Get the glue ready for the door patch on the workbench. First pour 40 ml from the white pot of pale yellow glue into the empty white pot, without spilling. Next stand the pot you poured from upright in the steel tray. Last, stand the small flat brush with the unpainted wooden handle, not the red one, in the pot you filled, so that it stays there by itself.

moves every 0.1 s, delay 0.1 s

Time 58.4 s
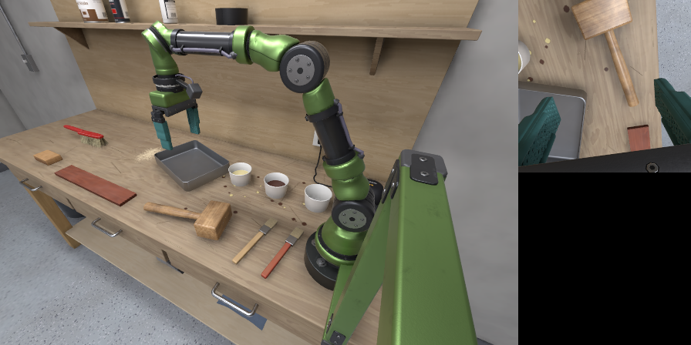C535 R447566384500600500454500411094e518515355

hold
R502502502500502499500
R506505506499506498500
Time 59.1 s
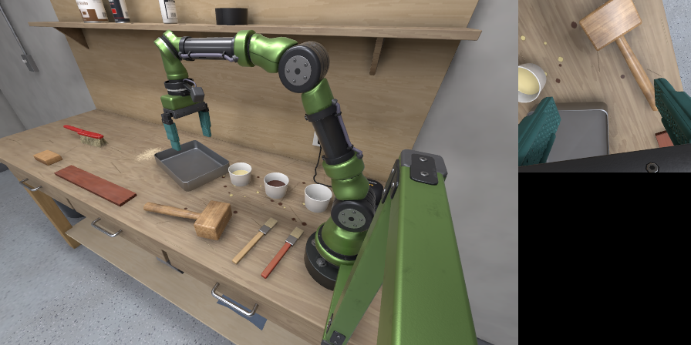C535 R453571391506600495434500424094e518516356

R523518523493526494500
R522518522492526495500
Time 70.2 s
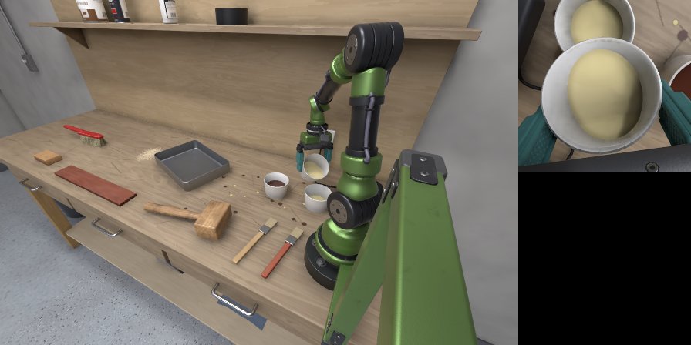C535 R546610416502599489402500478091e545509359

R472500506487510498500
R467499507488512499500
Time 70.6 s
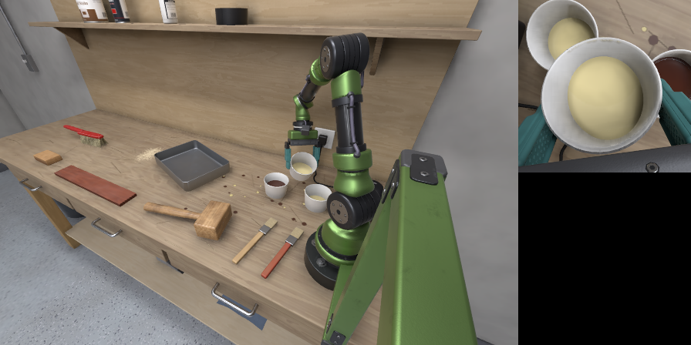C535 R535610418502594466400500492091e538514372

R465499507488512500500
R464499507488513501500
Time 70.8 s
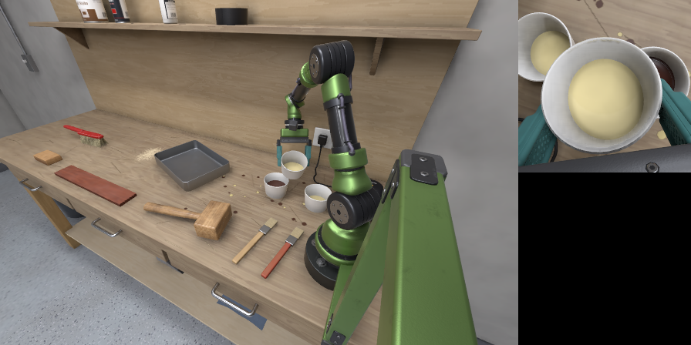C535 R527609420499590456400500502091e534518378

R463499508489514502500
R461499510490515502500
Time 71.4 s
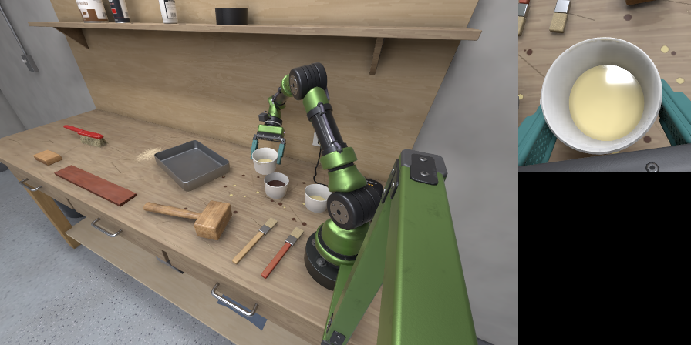C535 R501609426478578441406500535091e527530391

R459502514498518501500
R459502514499518501500e483510501
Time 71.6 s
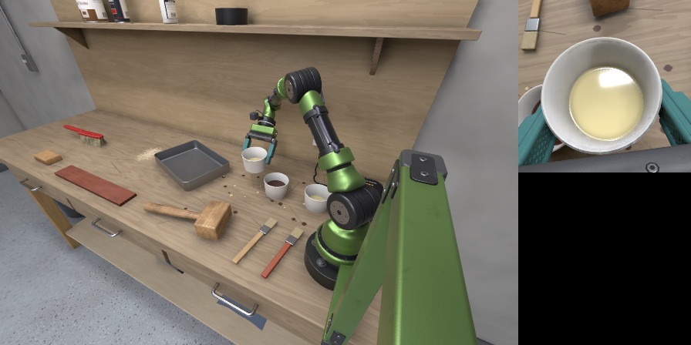C535 R492609428469575442412500547091e524533393

R459502514499518501500
R459502514500518501500
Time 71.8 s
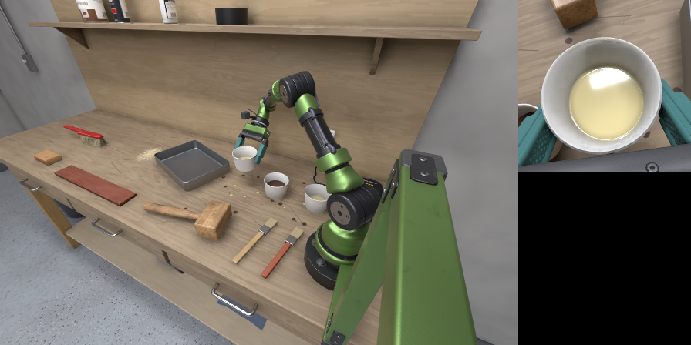C535 R483610432461574446419501559091e520536393

R460502514500518501500
R460503515500519501500
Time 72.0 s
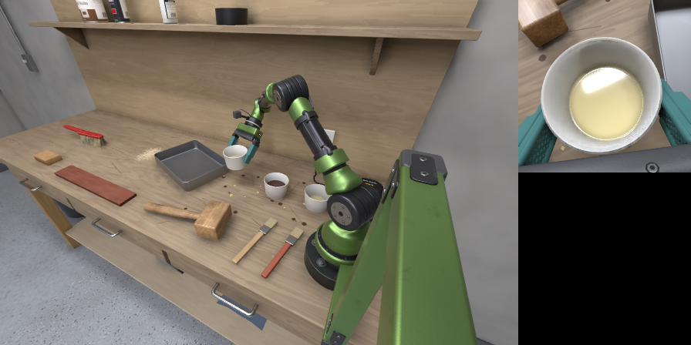C535 R476610434456574449425501566091e517538393

R459503515500519502500
R459502515500518502500
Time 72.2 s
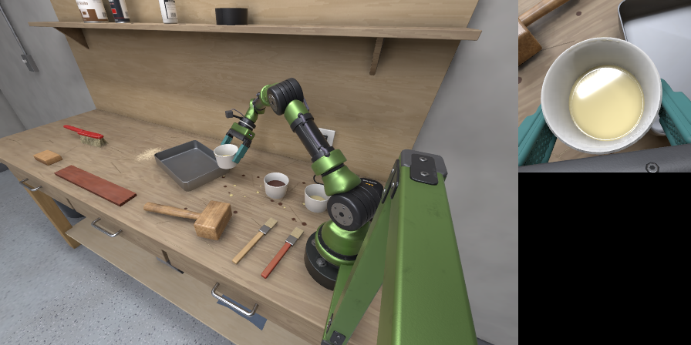C535 R465611438447573457438501578091e514540393

R460502515500518501500
R460502516500519501500
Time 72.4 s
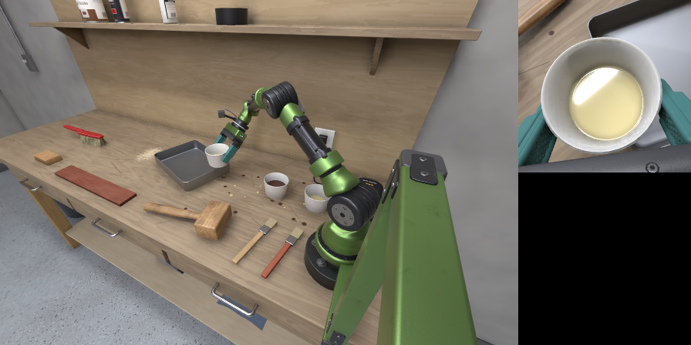C535 R458611440442572462446501584091e510542392

R458503515501519501500
R455506510501515501500
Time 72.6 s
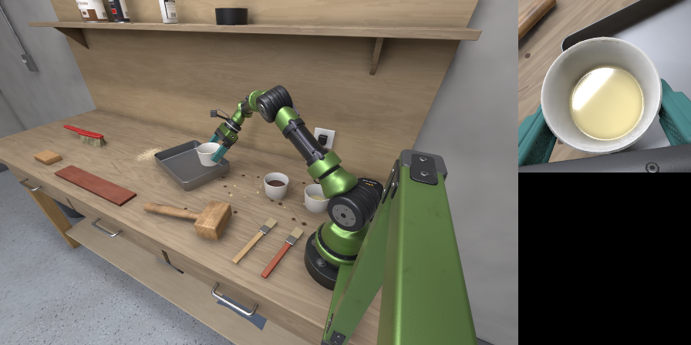C535 R446612444436571472461501592091e507544391

R454509504501511501500
R464508501501507501500
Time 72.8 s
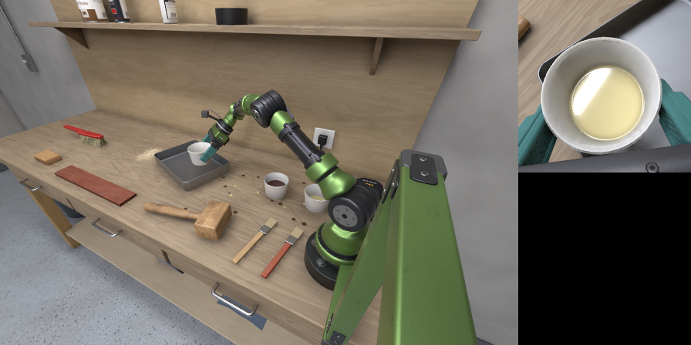C535 R439613446433571479470501595091e503547389

R477505499
R490502499
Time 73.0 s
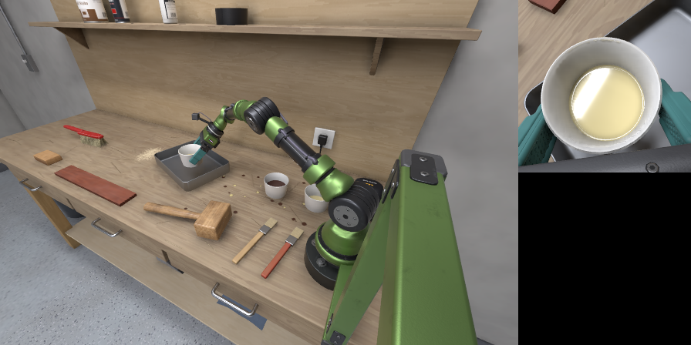C535 R428616446431571483477501597091e499551389

R497500500
R500499501
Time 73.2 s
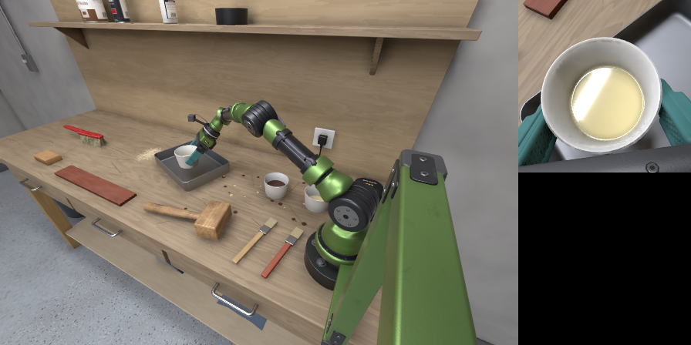C535 R425616446431571484478501597091e498552389

hold
hold
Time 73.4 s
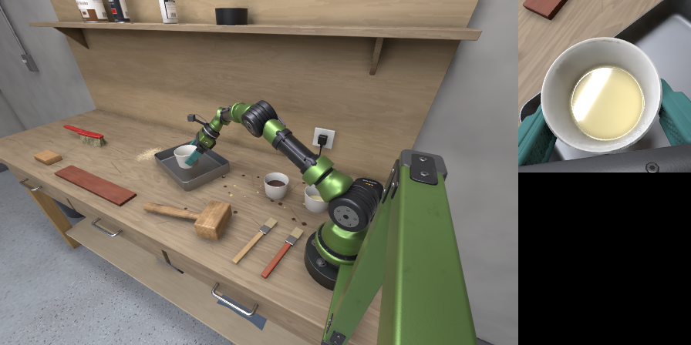C535 R425616446431571484478500598091e498552388

hold
hold
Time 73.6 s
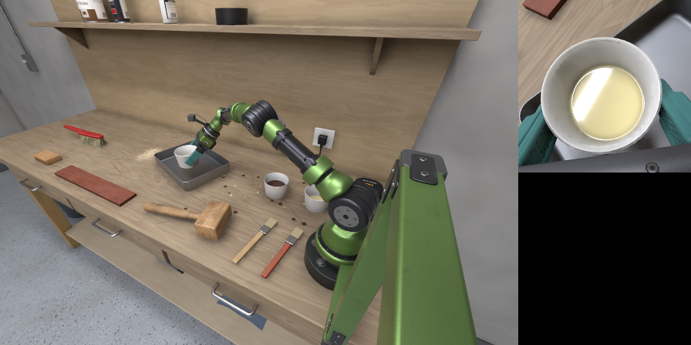C535 R425616446431571484478500598091e498552388

hold
hold
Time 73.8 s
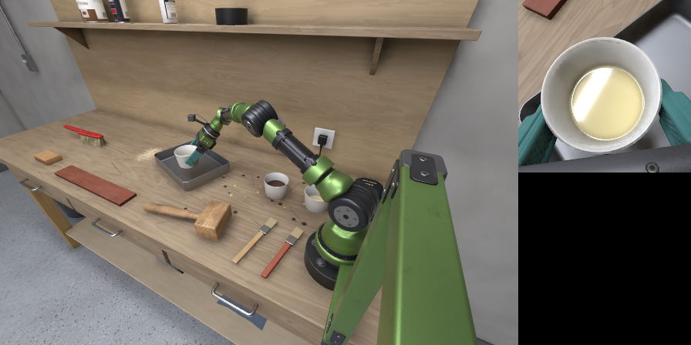C535 R425616446431571484478500598091e498552388

hold
hold
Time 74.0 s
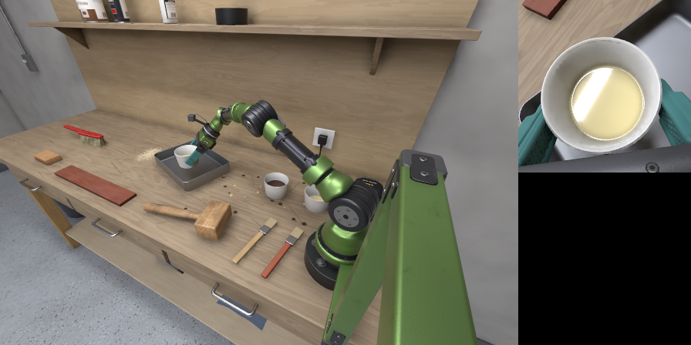C535 R425616446431571485478500598091e498552388

R500506500
R500513500
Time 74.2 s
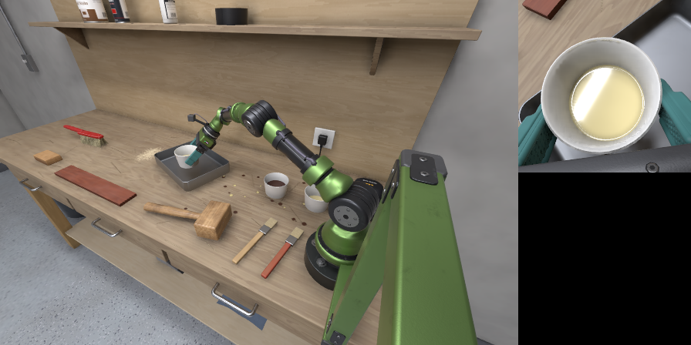C535 R425616446431571485478500598091e498552388

R500521500
R500526500
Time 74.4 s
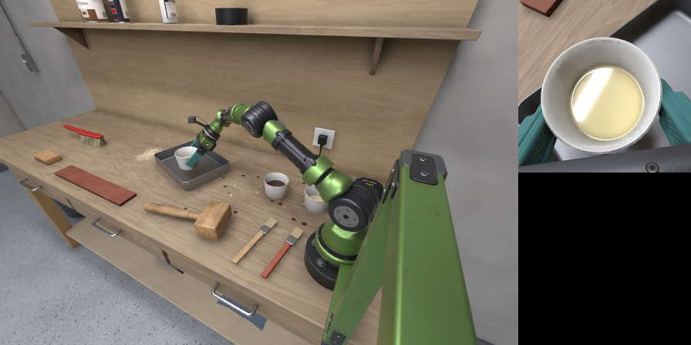C535 R425619446431571485478500598091e498553389

R500523500
R500516500
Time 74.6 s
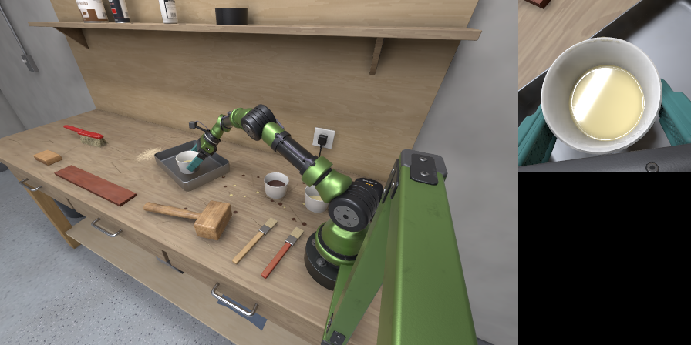C535 R425625446431571484478500598091e498556390

R500511500
R500508500
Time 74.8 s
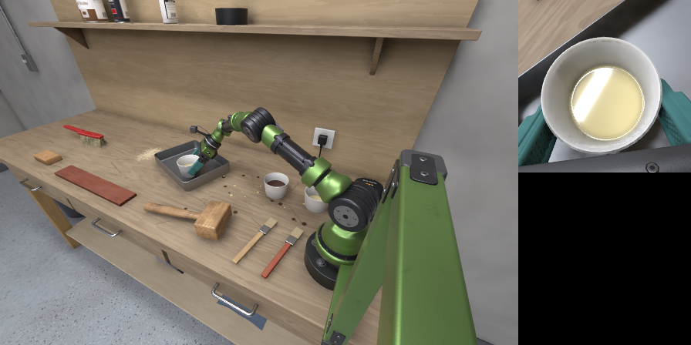C535 R425629446431571484478500598091e497558391

R500504500
R500501500
